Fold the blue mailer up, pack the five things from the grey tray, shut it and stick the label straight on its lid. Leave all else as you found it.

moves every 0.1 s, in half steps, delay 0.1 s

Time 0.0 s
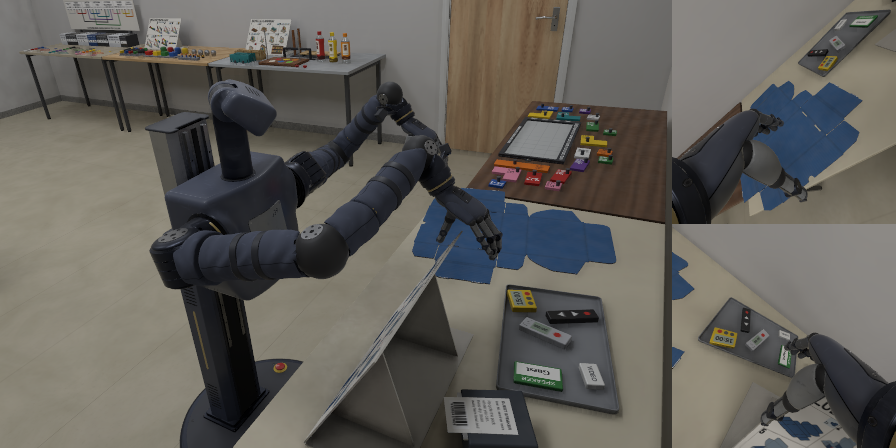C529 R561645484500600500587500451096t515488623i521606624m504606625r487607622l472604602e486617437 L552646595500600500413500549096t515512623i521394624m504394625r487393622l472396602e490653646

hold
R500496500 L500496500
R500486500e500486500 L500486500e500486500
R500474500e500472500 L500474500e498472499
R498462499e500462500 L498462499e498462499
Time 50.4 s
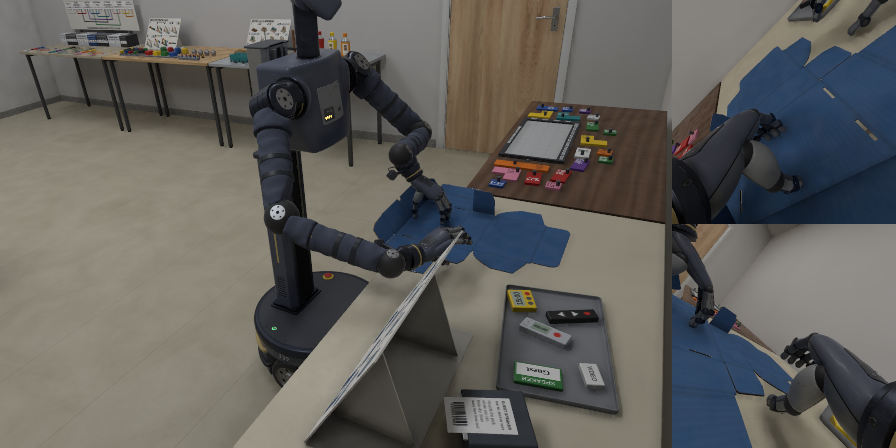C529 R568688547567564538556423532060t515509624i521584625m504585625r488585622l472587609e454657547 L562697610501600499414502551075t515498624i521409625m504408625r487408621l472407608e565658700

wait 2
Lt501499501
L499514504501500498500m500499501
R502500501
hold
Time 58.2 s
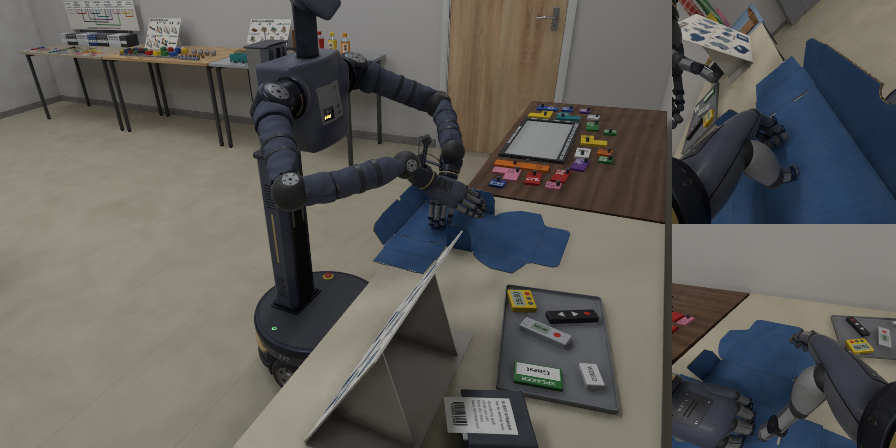C529 R575667573530581551586500450096t515474615i521619615m504620617r487621613l472617592e464632531 L567697603500600499542501591041t515482624i521426625m504426625r488425621l472423610e582633701

R506504495
hold
hold
hold
R504528499 Lt498497500
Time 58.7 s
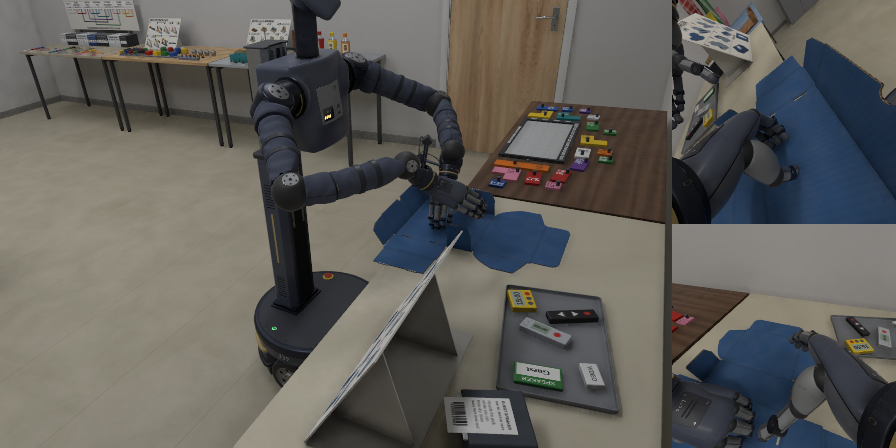C529 R575667572530581551586500450096t515474615i521619615m504620617r487621613l472617592e464632532 L567697603500600499542500591041t516481625i521426626m504426625r488425621l472423610e582633701

R504556499e500516508
R504568499
R504566499 Lt498497500
R504566499
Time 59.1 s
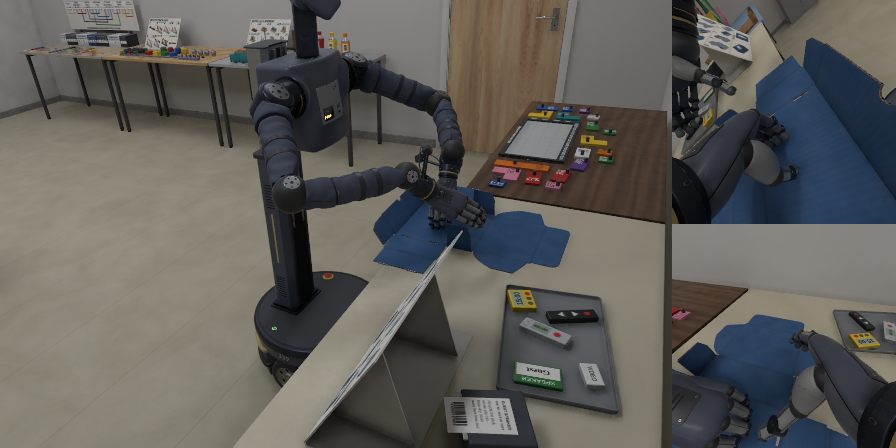C529 R576676573530581551587500450096t515474615i521619615m504620617r487621613l472617592e464635533 L567697603500600499542500591041t515481625i521426626m504426625r488425621l472423610e582633701

R501560502
R482538511 Lt498496500
R463510518
R458490523
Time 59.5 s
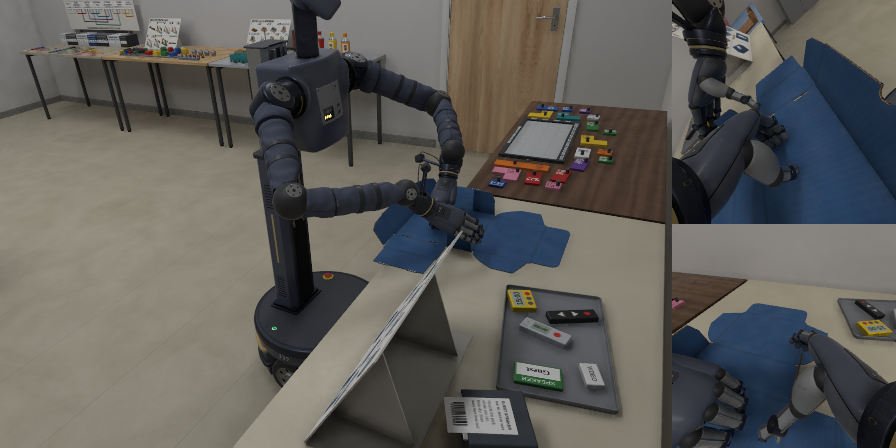C529 R573688575530581551587500450096t515474615i521619615m504620617r487621613l472617592e460641536 L567697603500600499542500591041t515481625i521426626m504426625r488425621l472423610e582633701

R459480525
R459478525e469490491 Lt498496499
R459480525r501497501e472488489
R454484528m499497501r502494503
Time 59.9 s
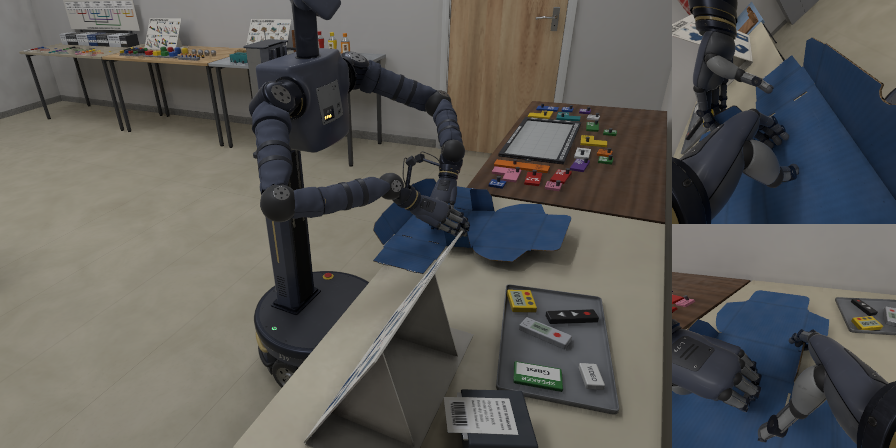C529 R564683580530581550586499450096t515474615i521619615m505623616r486626610l472617592e454640534 L567697603500600499542501591041t515481624i521426625m504426625r488425621l472423610e582633701

R452490529m498495501r503494503 Lt497495500
R452498529m497494502r504493504
R456506529m497494502
R471510519m496494502r504492504 Li500501500
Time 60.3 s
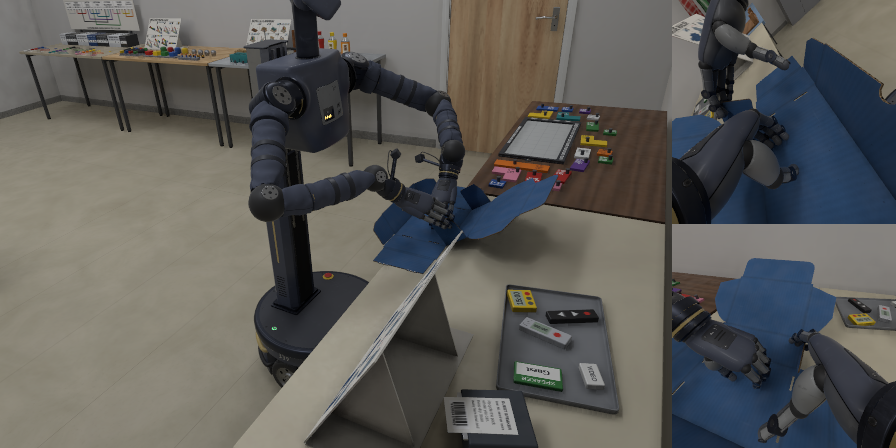C529 R553680586531581550586498449096t515474615i521619615m506622615r485624611l472617592e446640534 L567697603500600499542501591041t515481624i521425625m504426625r488425621l472423610e582633702

Rr505492504 Lt497495500
Rm495496502r505491504
R501508502 Lt497494500
R499508504505500506500t500495497i500506496m494502497r506496500l499504496
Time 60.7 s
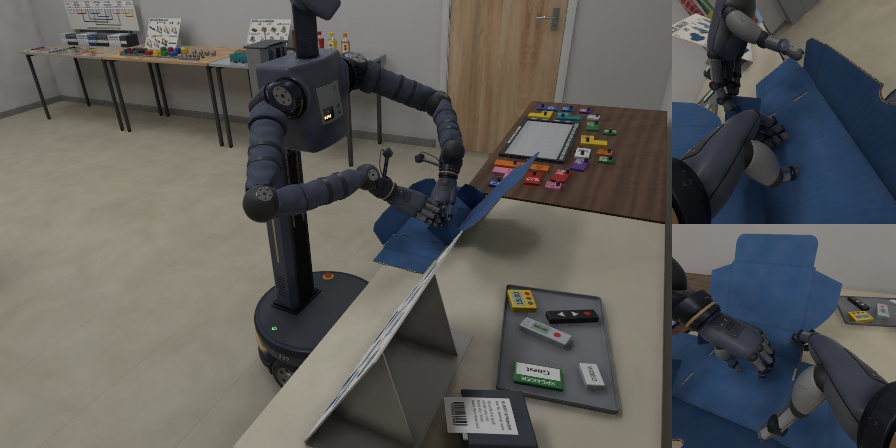C529 R551680587531581550586498450096t515474615i521619615m507620616r485623612l472617592e445640534 L567697603500600499542501591041t515481624i521426625m504426625r488425621l472423610e582633702

R491510510510500516500t500490493i500510492m493507493r506500497l499505495
R482510518517500526500m493509492r507500497l499505495 Li501501500
R477512520519500529500m492508492r507500497l499504495
R477518520515500525500t500498497m491505495r507498499l499504496
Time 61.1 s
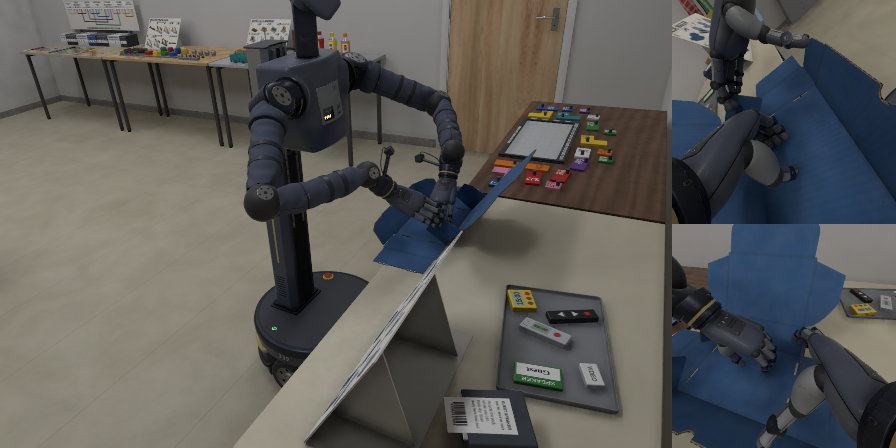C529 R549680589525581553586507449096t515465609i521628609m507628610r486630605l471622588e447639533 L567697603500600499542501591041t515481624i521426625m504426625r488425621l472423610e582633702

R481526515511498518500
R486530512r507492504
R489534507m489498502r506491505
R492534506506500508500m489497504r506488508
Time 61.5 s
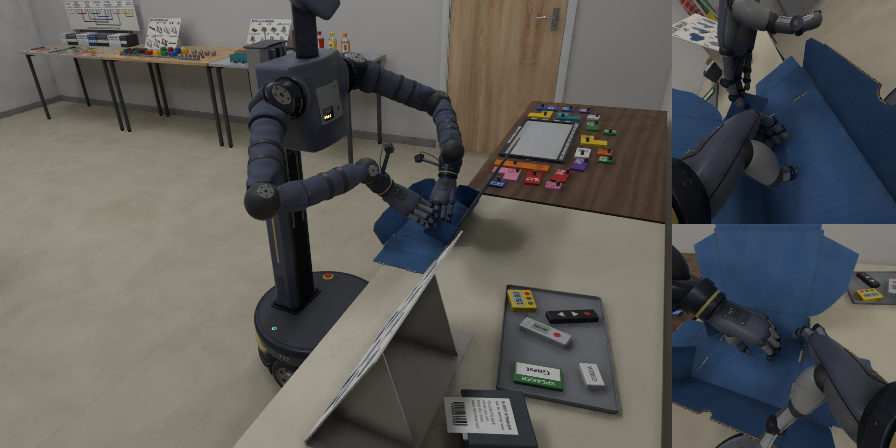C529 R544681593519580556585515450096t515464606i521629607m508634603r487637599l469625583e446639533 L566697604500600499542501591040t514481624i522426625m504426625r488425621l472423610e582633702

R493538502504500501500r506488509 Lt499495500
R496542501500500494500m488496505r506487509 Li500500499
R496544501497500491500m487496504r506489508e480516511
R498542501497500491500t500504503i500496503m490493506r503488509l501497504 Li499500500
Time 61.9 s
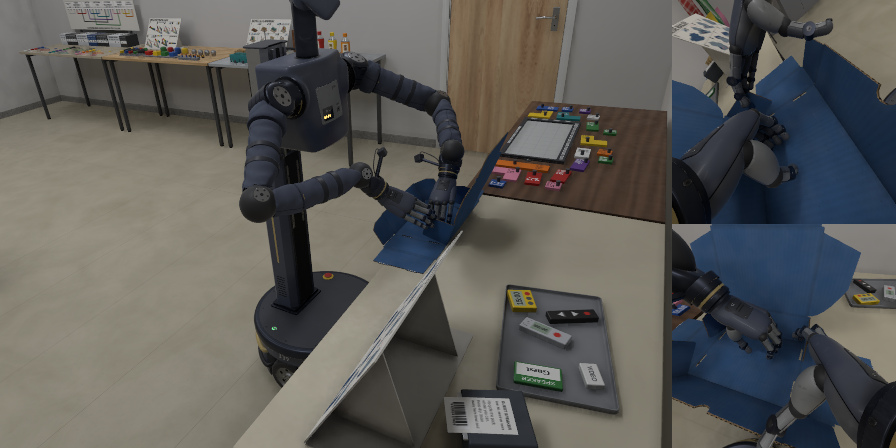C529 R543683593526581552586506449096t515464606i521629607m509632606r488634601l469625583e442641535 L566697604500600499542501591040t514480624i522426625m504426625r488425621l472423610e582633702

R501534498502500499500t500511509i500488510m494487511r501485513l502491511 Li499499501
R506524495t500512509m495488510r500487511l502491510
R509520490t499507506i499488508m495488509r501487510l502490509 Lt500495500
R512518489t499502501i499499500m494500499r502492505l501496503
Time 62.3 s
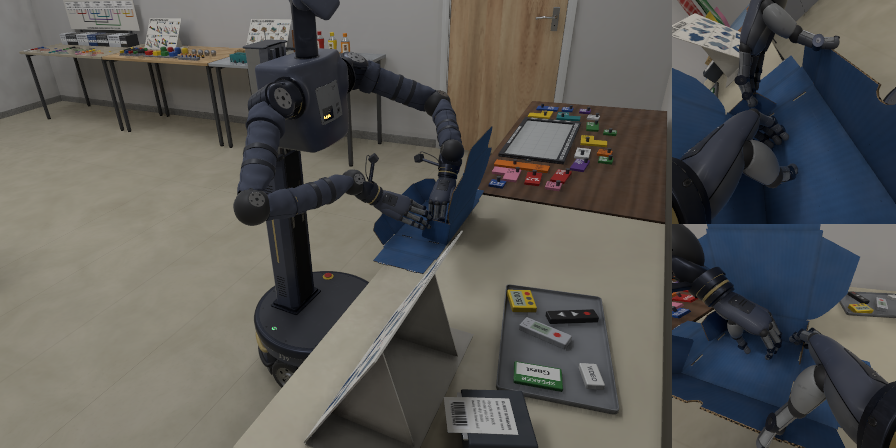C529 R542686594533581548586495449096t516467610i522620616m510621616r486625611l471617592e439644537 L566697604501600499542500591040t514480624i521426625m504426625r488425621l472423610e582633702

R512516489t498503501i499501498
R512516489t498504502i499501499m494503498r502495503 Li501499500
R510516486506500508500t498507505i499498502m494501501r503492505l500498502 Lt501495500
R510516486t499507505i499497502m494500501
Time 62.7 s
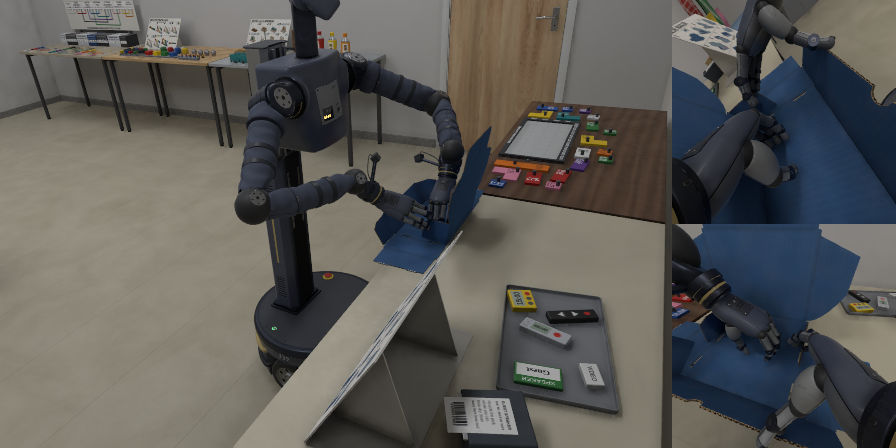C529 R543685593532581549586497449096t517467610i522617616m510618616r484622613l472613595e440643536 L566697604500600499542501591040t514480624i521426625m504426625r488425621l472423610e582633702

R510518488i499498501
R512518487 Lt501496500
R512518489
R510518488506500508500t497502502i499497502m494499502r503492504l500498502
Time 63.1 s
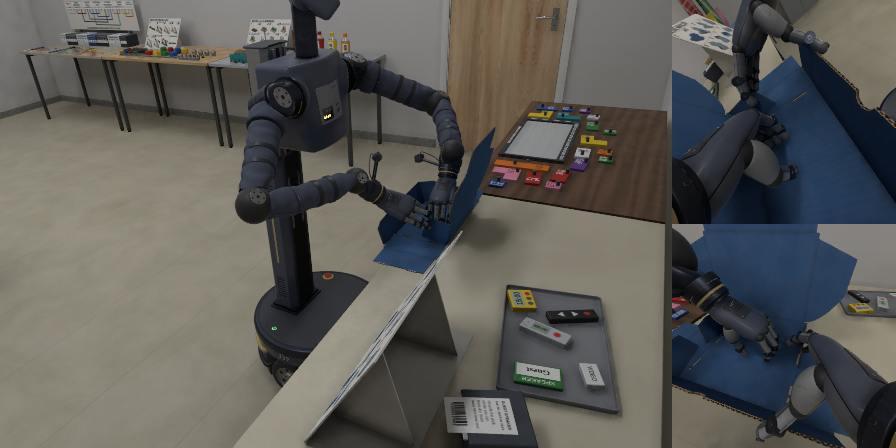C529 R544684591532581549586497449096t518474615i522614618m510616618r484619616l472611597e441642535 L566697604501600499542501591040t514480624i522426625m504426625r488425621l472423610e582633702

R510518488t497503502r503492504l500497502 Li499500500
R510518488t497504502r503492504
Rt498506502i499496502m494499502r503491504l500497502
Rt499506502i499496502m494498501
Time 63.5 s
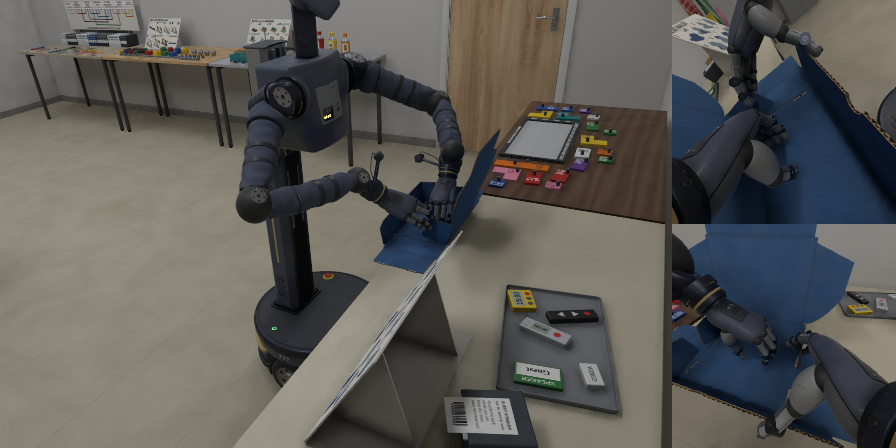C529 R545683590532581549586498449096t517477617i522612620m511613620r484616617l472608600e441641535 L566697604501600499542501591040t515480624i521425625m504426625r488425621l472423610e582633702

Rt499507503i499495503m494498502r503492503l500498502 Lt501497500
Rt499507503i499495502m494498502r503492503l500498502
Rt499508503i499495502m494498502r503492503l500497502
Rt499508503i499494502m494497502r503491503 Lt502497500
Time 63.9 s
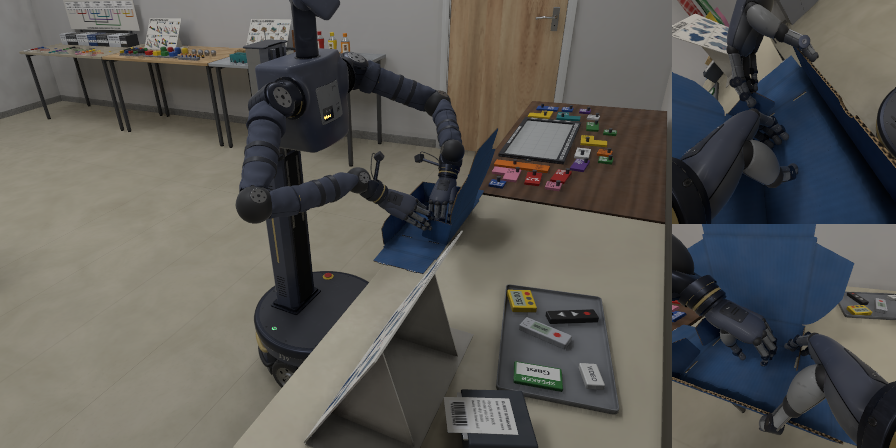C529 R545683590532581549586497449096t516485620i522606623m510608622r484613619l472605602e441641535 L566697604500600499542501591040t515481624i521426625m504426625r488425621l472423610e582633702

Rt499508502i499495502m494498502r504491502l500498501
Rt499509503i499493503m494496503r504488502l500496502
R506518495t500507503m494496502r504487502l500495503
R506518495t500503502m494498501
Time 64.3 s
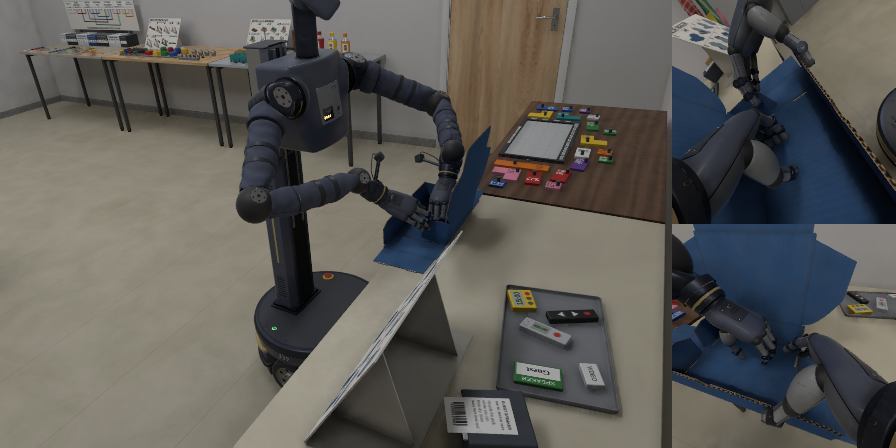C529 R545684590531581549586498449095t515491622i521600626m510603625r484609620l472602604e441641535 L567697604500600499542501591040t515481624i521426625m504426625r488425621l472423610e582633702

R507520496507500511500t500499500i499500500m494501500
R507520498510498516500t500498499i500503499m494503499
R507524498512498516500t500498499r504491501l501499500
R507526498512500516500t500503502i500497499m494500499r504485501l501494502
